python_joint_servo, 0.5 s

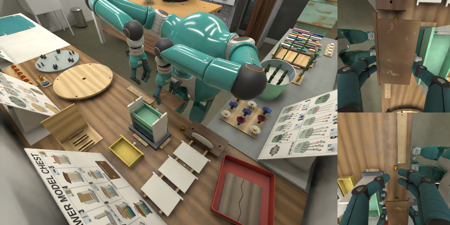R joints 117 59 -83 125 -70 80 87, 339 -89 184, -1 0 -100, -100 -2 1, 17, tips 0 -18 146, 12 17 147, -12 16 147. L joints 106 52 -73 124 -75 87 95, 328 61 162, -3 0 -100, 100 0 -3, 74, tips 0 48 145, 12 -44 146, -12 -43 146. Torso joints 467. Base. Camera 728 418 668, -50 -42 -76, -66 75 1
right.servo_j([2.046, 1.030, -1.453, 2.174, -1.217, 1.401, 1.515])
right.gripper.move(0.017)
right.move_thumb(0.000, -0.018, 0.146)
right.move_index(0.012, 0.017, 0.147)
right.move_middle(-0.012, 0.016, 0.147)
left.servo_j([1.853, 0.899, -1.271, 2.160, -1.317, 1.523, 1.665])
left.gripper.move(0.074)
left.move_thumb(0.000, 0.048, 0.145)
left.move_index(0.012, -0.044, 0.146)
left.move_middle(-0.012, -0.043, 0.146)
torso.move(0.467)
base.move(0.000, 0.000, 0.000)

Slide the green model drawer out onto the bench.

right.servo_j([2.086, 0.684, -1.452, 1.923, -1.232, 1.389, 1.616])
right.gripper.move(0.018)
right.move_index(0.012, 0.016, 0.147)
left.servo_j([1.735, 1.284, -1.249, 2.317, -1.312, 1.519, 1.419])
left.gripper.move(0.059)
left.move_thumb(0.000, 0.036, 0.145)
left.move_index(0.012, -0.035, 0.146)
left.move_middle(-0.012, -0.035, 0.146)
